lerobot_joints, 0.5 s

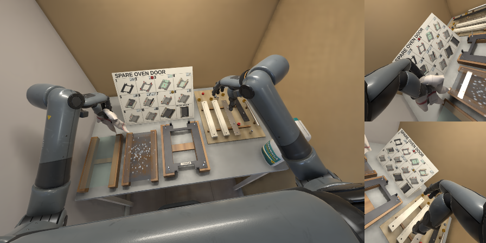R joints 7 39 -5 133 40 -90 15, 502 -240 248, 0 0 -100, 94 34 0, 85, tips 17 -4 123, 28 97 125, 6 97 125, -17 97 121. L joints 9 27 -1 120 39 -88 -9, 537 258 198, 0 1 -100, -87 50 0, 0, tips 18 -34 125, 24 -52 125, 6 -51 126, -13 -47 121. Torso joints 760. Base. Camera 121 -10 674, 57 -8 -82, -14 -99 0
{"right_j1.pos": 7.3, "right_j2.pos": 38.9, "right_j3.pos": -5.3, "right_j4.pos": 133.3, "right_j5.pos": 39.6, "right_j6.pos": -89.5, "right_j7.pos": 15.0, "right_grip.pos": 88, "right_thumb_x.pos": 16.8, "right_thumb_y.pos": -4.0, "right_thumb_z.pos": 123.4, "right_index_x.pos": 28.2, "right_index_y.pos": 97.0, "right_index_z.pos": 125.0, "right_middle_x.pos": 5.6, "right_middle_y.pos": 97.2, "right_middle_z.pos": 125.1, "right_ring_x.pos": -17.1, "right_ring_y.pos": 96.9, "right_ring_z.pos": 121.3, "left_j1.pos": 9.1, "left_j2.pos": 26.9, "left_j3.pos": -0.8, "left_j4.pos": 120.2, "left_j5.pos": 39.2, "left_j6.pos": -88.0, "left_j7.pos": -8.6, "left_grip.pos": 0, "left_thumb_x.pos": 17.7, "left_thumb_y.pos": -34.5, "left_thumb_z.pos": 124.6, "left_index_x.pos": 23.9, "left_index_y.pos": -51.5, "left_index_z.pos": 125.3, "left_middle_x.pos": 5.6, "left_middle_y.pos": -50.7, "left_middle_z.pos": 125.8, "left_ring_x.pos": -12.6, "left_ring_y.pos": -47.4, "left_ring_z.pos": 120.8, "t1.pos": 760.3, "forward.pos": 0.0, "left.pos": 0.0, "turn_left.pos": 0.0}

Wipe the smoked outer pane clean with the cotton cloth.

{"right_j1.pos": 7.3, "right_j2.pos": 38.9, "right_j3.pos": -5.4, "right_j4.pos": 133.2, "right_j5.pos": 39.6, "right_j6.pos": -89.5, "right_j7.pos": 15.0, "right_grip.pos": 88, "right_thumb_x.pos": 17.0, "right_thumb_y.pos": -3.6, "right_thumb_z.pos": 123.5, "right_index_x.pos": 28.3, "right_index_y.pos": 97.0, "right_index_z.pos": 125.0, "right_middle_x.pos": 5.6, "right_middle_y.pos": 97.2, "right_middle_z.pos": 125.1, "right_ring_x.pos": -16.8, "right_ring_y.pos": 96.8, "right_ring_z.pos": 121.2, "left_j1.pos": 4.3, "left_j2.pos": 25.3, "left_j3.pos": -8.5, "left_j4.pos": 125.8, "left_j5.pos": 38.9, "left_j6.pos": -86.1, "left_j7.pos": -11.7, "left_grip.pos": 0, "left_thumb_x.pos": 22.5, "left_thumb_y.pos": -76.0, "left_thumb_z.pos": 103.0, "left_index_x.pos": 21.7, "left_index_y.pos": -28.0, "left_index_z.pos": 113.7, "left_middle_x.pos": 5.6, "left_middle_y.pos": -37.2, "left_middle_z.pos": 118.0, "left_ring_x.pos": -12.2, "left_ring_y.pos": -48.0, "left_ring_z.pos": 120.5, "t1.pos": 760.2, "forward.pos": 0.0, "left.pos": 0.0, "turn_left.pos": 0.0}
